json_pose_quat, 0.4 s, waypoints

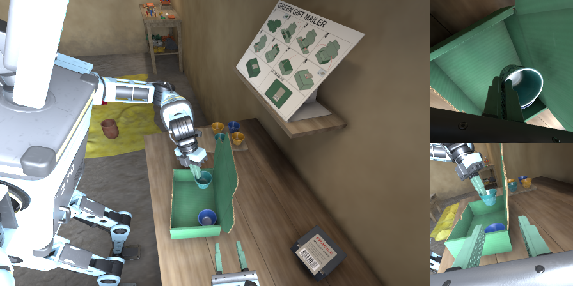R 546 -232 938, 0 99 -14, 100 0 0, 50. L 474 54 908, 23 -21 -95, 73 -62 31, 3. Base. Camera 445 -442 1553, 12 71 -69, 99 -11 6
{"right": {"position": [0.546, -0.232, 0.938], "rotation": [0.464, -0.532, -0.534, -0.466], "gripper": 0.050}, "left": {"position": [0.474, 0.054, 0.908], "rotation": [0.142, 0.897, 0.415, 0.060], "gripper": 0.003}, "base": [0.000, 0.000, 0.000]}

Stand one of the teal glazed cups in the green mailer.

{"right": {"position": [0.546, -0.231, 0.937], "rotation": [0.462, -0.532, -0.535, -0.466]}, "left": {"position": [0.482, 0.009, 0.880], "rotation": [0.146, 0.899, 0.410, 0.059], "gripper": 0.000}, "base": [-0.001, 0.000, 0.000]}
